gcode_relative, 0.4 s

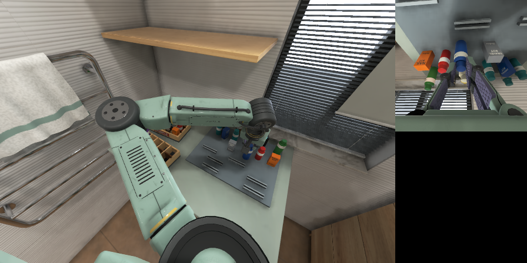R 659 -103 106, 38 -15 -91, 36 93 0, 21. Base. Camera 235 22 546, 70 19 -69, 26 -96 0

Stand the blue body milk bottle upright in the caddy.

G91 G1 X-1.7 Y8.5 Z40.7 A0.0 B0.0 C0.0 S13.2
